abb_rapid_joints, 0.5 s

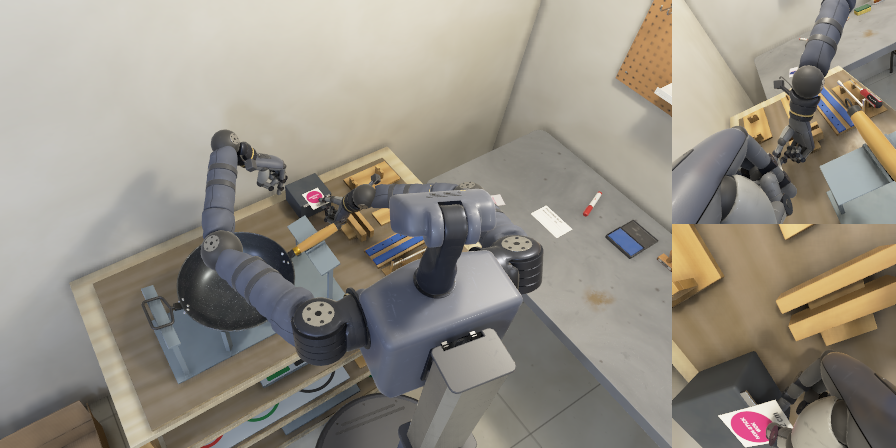R joints 65 18 -95 65 -124 35 27, 696 -16 89, 79 55 -27, -22 -16 -96, 5, tips 15 33 124, 15 60 126, 6 44 75, -10 40 66, -21 39 60. L joints 77 26 -62 51 105 -89 -50, 621 150 296, -25 -6 -97, -21 98 0, 0, tips 21 -44 80, 17 -48 124, 6 -44 74, -10 -40 66, -22 -39 60. Torso joints 771. Base. Camera -412 401 1478, 57 -24 -78, -36 -93 2
T_ROB_R: MoveAbsJ [65.5,17.7,-94.6,64.6,-123.8,34.7,26.5], vmax, fine, tool0;
T_ROB_R: g_MoveTo 4.6;
T_ROB_R: Set_thumb [15.2,32.6,124.5];
T_ROB_R: Set_index [15.4,60.5,125.7];
T_ROB_R: Set_middle [6.1,44.0,74.5];
T_ROB_R: Set_ring [-9.8,40.4,66.3];
T_ROB_R: Set_little [-20.7,39.2,59.7];
T_ROB_L: MoveAbsJ [77.4,26.3,-61.9,51.4,105.3,-89.2,-49.6], vmax, fine, tool0;
T_ROB_L: g_MoveTo 0.0;
T_ROB_L: Set_thumb [21.0,-44.2,80.4];
T_ROB_L: Set_index [17.2,-48.3,124.1];
T_ROB_L: Set_middle [6.3,-43.6,74.3];
T_ROB_L: Set_ring [-9.8,-40.1,66.2];
T_ROB_L: Set_little [-22.0,-38.7,59.6];
Set_torso [771.4];
Set_base [0.0,0.0,0.0];

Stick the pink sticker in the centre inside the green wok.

T_ROB_R: g_MoveTo 0.2;
T_ROB_R: Set_thumb [15.3,41.5,124.5];
T_ROB_R: Set_index [17.1,50.8,125.9];
T_ROB_R: Set_middle [6.0,44.1,74.6];
T_ROB_R: Set_ring [-9.8,40.6,66.3];
T_ROB_R: Set_little [-20.4,39.2,59.7];
T_ROB_L: Set_thumb [20.9,-44.3,80.5];
T_ROB_L: Set_index [17.2,-47.5,124.3];
T_ROB_L: Set_middle [6.3,-44.0,74.4];
T_ROB_L: Set_ring [-9.8,-40.1,66.1];
T_ROB_L: Set_little [-22.2,-39.1,60.4];
